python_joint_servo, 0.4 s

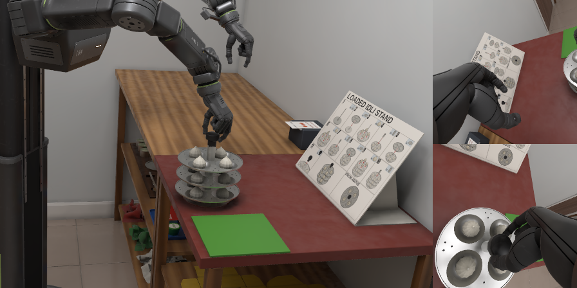R joints 106 16 -126 98 78 -55 94, 513 -32 189, -27 4 -96, 96 -10 -27, 20, tips 12 17 104, 13 62 105, 5 37 53, -9 36 47, -18 35 43. L joints 115 59 -109 119 74 -61 51, 513 191 350, 0 0 -100, -97 26 0, 25, tips 12 -13 104, 13 -65 105, 5 -37 62, -8 -34 56, -18 -33 50. Torso joints 862. Base. Camera 870 -1511 703, -21 92 -33, 96 26 9
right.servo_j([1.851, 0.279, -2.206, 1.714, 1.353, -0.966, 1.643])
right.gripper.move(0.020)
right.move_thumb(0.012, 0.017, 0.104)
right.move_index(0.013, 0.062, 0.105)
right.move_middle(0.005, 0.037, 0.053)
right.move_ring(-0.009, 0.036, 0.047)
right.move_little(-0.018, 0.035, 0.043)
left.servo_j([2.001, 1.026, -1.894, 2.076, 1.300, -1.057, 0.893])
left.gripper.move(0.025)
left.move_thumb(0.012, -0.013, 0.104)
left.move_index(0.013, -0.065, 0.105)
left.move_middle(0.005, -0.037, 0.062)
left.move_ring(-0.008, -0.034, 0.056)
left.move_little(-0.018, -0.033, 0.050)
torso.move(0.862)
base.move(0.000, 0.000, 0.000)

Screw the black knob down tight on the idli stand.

right.servo_j([1.798, 0.140, -2.159, 1.540, 1.597, -1.337, 2.530])
right.gripper.move(0.005)
right.move_thumb(0.014, 0.033, 0.100)
right.move_index(0.015, 0.045, 0.101)
right.move_ring(-0.009, 0.036, 0.046)
left.servo_j([2.001, 1.026, -1.893, 2.073, 1.302, -1.057, 0.890])
left.move_ring(-0.008, -0.034, 0.055)
left.move_little(-0.017, -0.033, 0.050)
